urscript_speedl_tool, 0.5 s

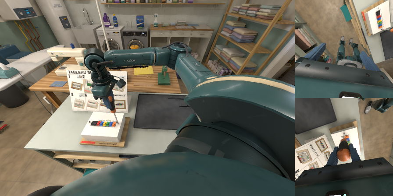R -174 358 335, -1 100 0, -11 -1 -99, 33. L -334 163 24, 0 100 -1, 70 1 71, 109. Base. Head -45 44. Camera 625, 0 70 72, 100 0 0

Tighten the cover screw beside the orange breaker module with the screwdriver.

speedl(in_tool([-0.001, -0.001, 0.009, 0.00, 0.00, 0.00]), a=5) # right
rq_move(255) # right
speedl(in_tool([0.000, 0.000, 0.000, 0.00, 0.00, 0.00]), a=5) # left
rq_move(1) # left
set_base([0.000, 0.000, 0.000])
set_head([0.00, 0.00])
